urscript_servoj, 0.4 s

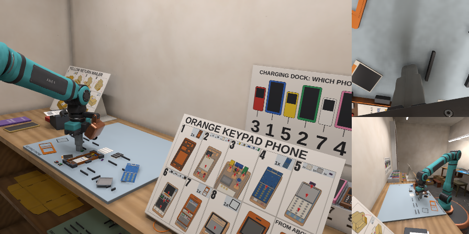R joints -21 -7 121 0 66 91, 520 178 25, 0 0 -100, 94 35 0, 0. Base. Camera -113 -776 496, 77 57 -28, 61 -79 5
servoj([-0.3697, -0.1216, 2.1189, -0.0009, 1.1437, 1.5879])
rq_move(255)
set_base([0.000, 0.000, 0.0000])

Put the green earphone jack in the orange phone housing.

servoj([-0.3331, -0.1218, 2.1198, -0.0013, 1.1426, 1.5516])
